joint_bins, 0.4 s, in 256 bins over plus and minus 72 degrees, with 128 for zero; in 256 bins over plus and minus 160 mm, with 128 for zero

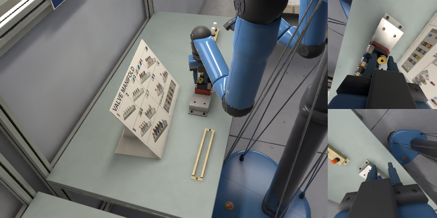R joints 14 -20 132 0 -111 91, 293 -270 140, 0 0 -100, -96 27 0, 33. L joints -38 -1 109 0 -108 165, 350 5 112, 0 0 -100, 80 60 0, 33. Torso joints 831. Base. Camera -110 828 953, 44 -52 -73, -82 -56 -9

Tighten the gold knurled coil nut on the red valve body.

128 128 128 128 128 128 89 128 128 128 128 128 124 0 128 128 128 128
